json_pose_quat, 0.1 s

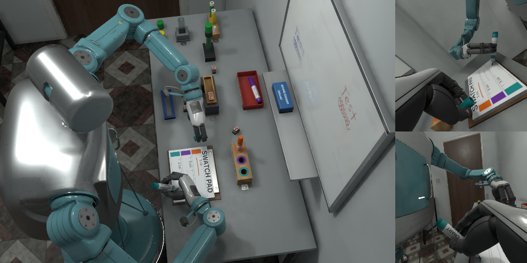R 299 -38 67, -76 35 -54, 17 92 35, 13, tips 16 31 125, 21 60 126, 5 60 125. L 432 132 75, 6 -30 -95, -18 93 -31, 12, tips 15 -32 125, 21 -60 126, 4 -60 126. Base. Camera 375 -581 1326, 4 51 -86, 99 -12 -3
{"right": {"position": [0.299, -0.038, 0.067], "rotation": [0.434, 0.004, -0.878, -0.199], "gripper": 0.013, "thumb": [0.016, 0.031, 0.125], "index": [0.021, 0.060, 0.126], "middle": [0.005, 0.060, 0.125]}, "left": {"position": [0.432, 0.132, 0.075], "rotation": [0.016, -0.094, 0.983, -0.155], "gripper": 0.012, "thumb": [0.015, -0.032, 0.125], "index": [0.021, -0.060, 0.126], "middle": [0.004, -0.060, 0.126]}, "base": [0.000, 0.000, 0.000]}

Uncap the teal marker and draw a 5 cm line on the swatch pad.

{"right": {"position": [0.298, -0.015, 0.065], "rotation": [0.434, 0.003, -0.879, -0.198], "gripper": 0.000, "thumb": [0.017, 0.049, 0.119], "index": [0.020, 0.048, 0.122], "middle": [0.005, 0.054, 0.123]}, "left": {"gripper": 0.000, "thumb": [0.016, -0.051, 0.119], "index": [0.021, -0.048, 0.121], "middle": [0.004, -0.053, 0.123]}}
